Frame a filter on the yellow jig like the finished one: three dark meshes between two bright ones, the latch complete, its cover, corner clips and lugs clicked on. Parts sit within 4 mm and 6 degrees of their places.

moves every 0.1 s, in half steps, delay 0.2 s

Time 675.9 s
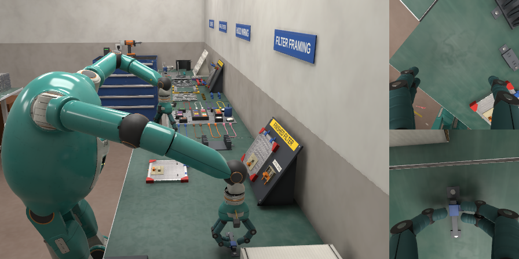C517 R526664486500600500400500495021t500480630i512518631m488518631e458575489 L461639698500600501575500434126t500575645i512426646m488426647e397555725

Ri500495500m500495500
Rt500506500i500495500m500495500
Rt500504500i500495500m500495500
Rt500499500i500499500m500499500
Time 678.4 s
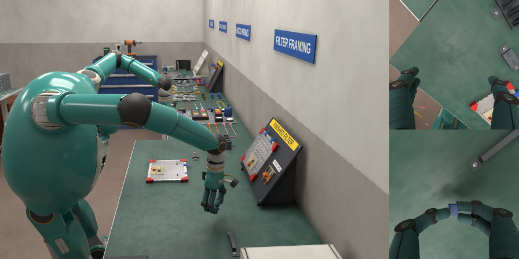C517 R514656527500600500455500411011t500485630i512513631m488513631e459561491 L461639698500600501575500434126t500575645i512426646m488426647e397555725

R468498605502424501500
R469500604500426500500
R468500605500424500500
R468500605500424500500e519502565
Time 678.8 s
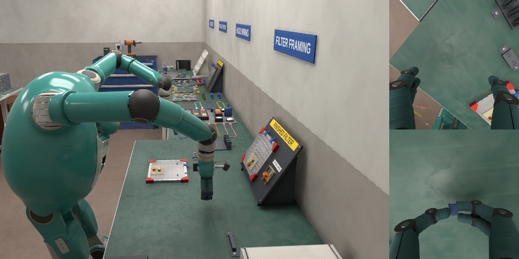C517 R507656550500600501510501401011t500485630i512513631m488513631e463560500 L461639698500600501575500434126t500575645i512426646m488426647e397555725

R468498605500424500500
R469500604500424500500
R469500604500424500500
R468500605500424500500
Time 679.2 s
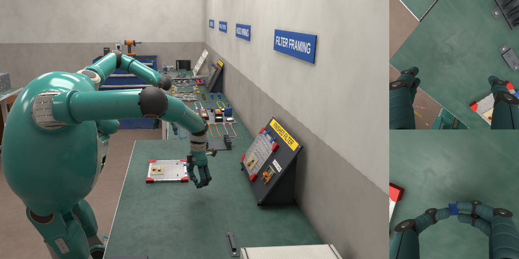C517 R500656572499600500562500422011t500485630i512513631m488513631e467561514 L461639698500600501575500434126t500575645i512426646m488426647e397555725

R469498604501424498500
R469498599503428499500
R474498586502438501500
R479500568500450500500
